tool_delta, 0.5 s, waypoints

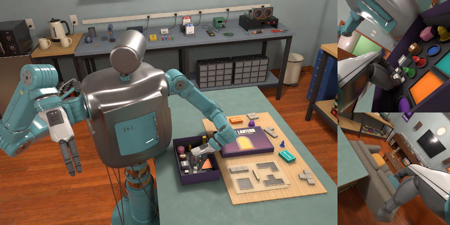R -289 483 537, 0 100 0, 44 0 -90, 96, tips 15 -12 123, 21 106 124, 4 106 125. L 70 922 905, -22 95 -21, 96 24 10, 4, tips 15 -33 124, 16 -58 125, 7 -45 63. Base. Camera 958, -3 56 83, 100 6 0

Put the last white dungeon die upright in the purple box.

R500500500 L505504509497503500496t501485495i503516494m500500500 B500500500
